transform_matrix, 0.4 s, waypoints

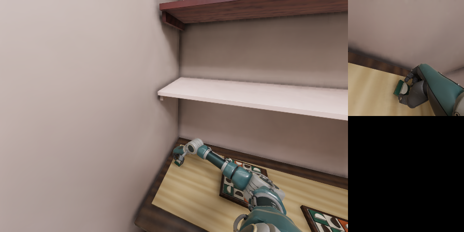R 539 -401 40, 1 0 -100, 98 18 1, 22, tips 15 21 125, 15 73 125, 6 43 74, -10 40 66, -22 39 60. Base. Camera 125 -60 693, 70 -52 -49, -60 -80 0
matrix: -0.183 0.983 0.014 0.539 0.983 0.183 0.005 -0.401 0.002 0.014 -1.000 0.040; gripper: 0.022; thumb: 0.015 0.021 0.125; index: 0.015 0.073 0.125; middle: 0.006 0.043 0.074; ring: -0.010 0.040 0.066; little: -0.022 0.039 0.060
base: 0.000 0.000 0.000

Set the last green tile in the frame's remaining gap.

matrix: -0.183 0.983 0.013 0.539 0.983 0.183 0.004 -0.401 0.001 0.014 -1.000 0.037; gripper: 0.003; thumb: 0.016 0.032 0.123; index: 0.016 0.063 0.123; middle: 0.006 0.043 0.071; ring: -0.010 0.040 0.063; little: -0.021 0.040 0.058
